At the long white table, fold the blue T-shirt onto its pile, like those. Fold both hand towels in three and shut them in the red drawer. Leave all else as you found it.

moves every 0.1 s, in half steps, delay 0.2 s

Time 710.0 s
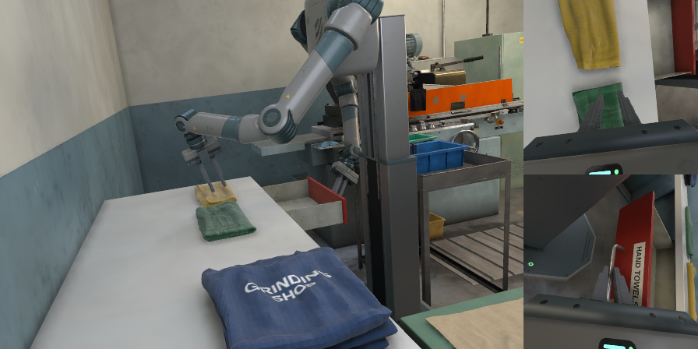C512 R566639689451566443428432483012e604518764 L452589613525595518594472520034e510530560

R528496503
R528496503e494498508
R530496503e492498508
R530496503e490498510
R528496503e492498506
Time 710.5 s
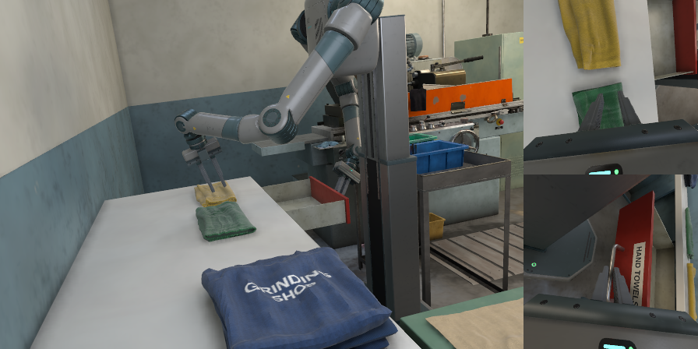C512 R569639690451566443428432483012e604518765 L452589613525595518594472520034e510531560

R528498503e496498506
R528498503e498496504
R528498503e500496504
R528498503
R528498503
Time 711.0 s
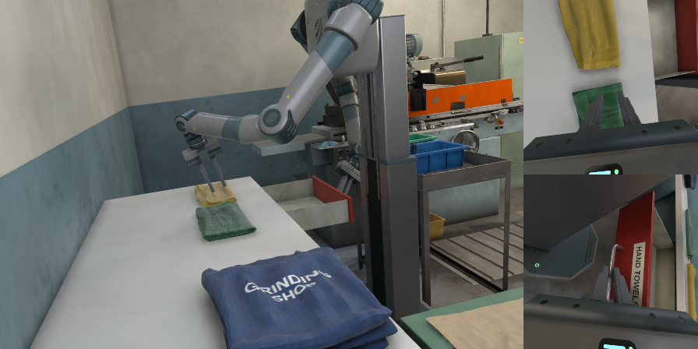C512 R572639690451566443429432483012e603518765 L452589613525595518594472520034e510531560

R528498503
R530498503
R526498503
R526498503
R502498500500500500500
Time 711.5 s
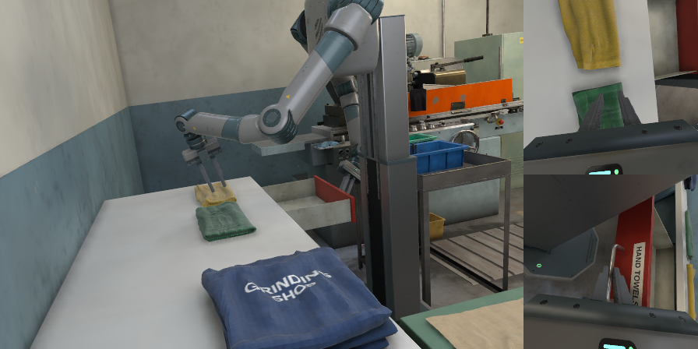C512 R574639691451565443429432483012e604518765 L451589613525595518594472520034e510531560

R504498498500500498500
hold
hold
R504498498
hold
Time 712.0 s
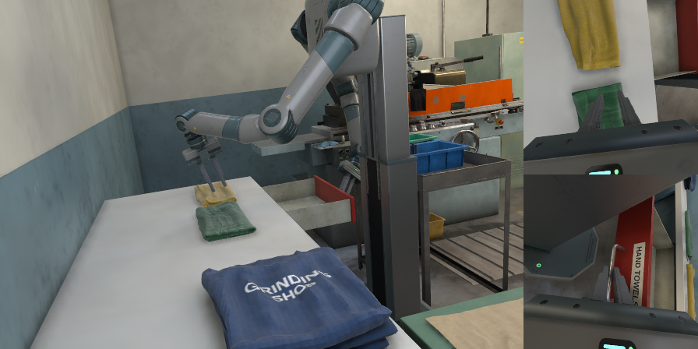C512 R574639691451566443429432483012e604518765 L452589613524595518594472520034e510531560

R504498498500500498516
R504498498498500496500
R504498500
R508490508
R517478515498500498500
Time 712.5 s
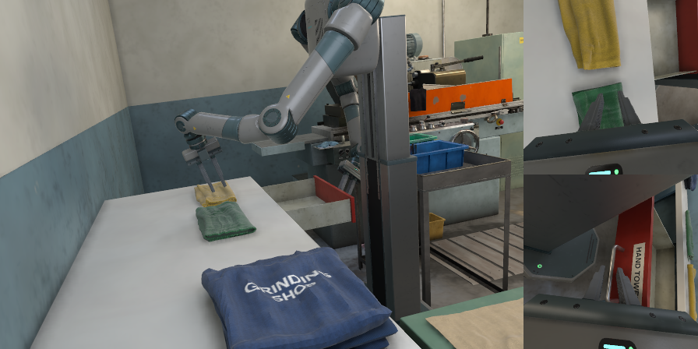C512 R575638691452566442428433483028e603517765 L452589613525595518594472520034e510530560

R521466523498498494500
R523460525498498488500
R517464523497496482500
R511470518497496476500
R506478512499494472500
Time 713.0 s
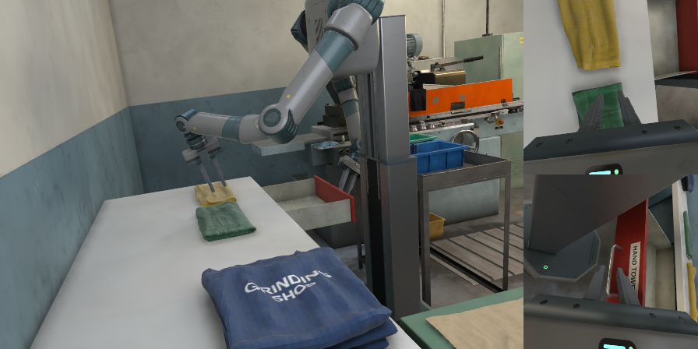C512 R578633695456568441424437484028e602511772 L452589613525595518594472520034e510530561

R506480508499494468500
R508480506501494468500
R506478506501496468503
R506476506503496468500
R504472508505498468500
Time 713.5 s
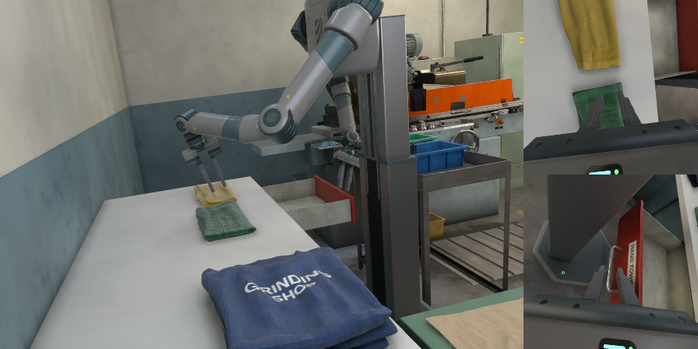C512 R579628697474575440413455481031e596504780 L452589613525595518594472520034e510531560

R504466508507500468500
R502462508509502470505
R500458510511502470500
R498456512511500470500
R495454514511500472500
